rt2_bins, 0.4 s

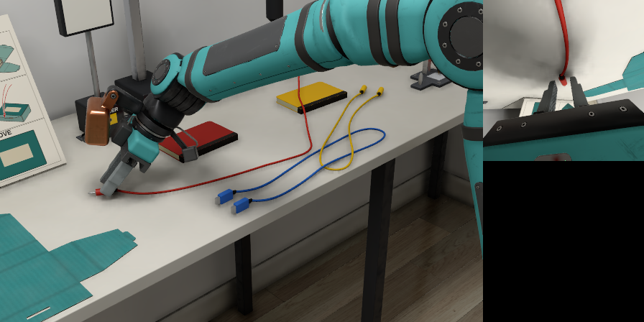R 788 243 22, 28 58 -77, -90 44 0, 27. Camera -158 626 600, 72 -51 -48, -59 -80 -3

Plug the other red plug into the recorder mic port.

0 128 128 127 128 128 128 193
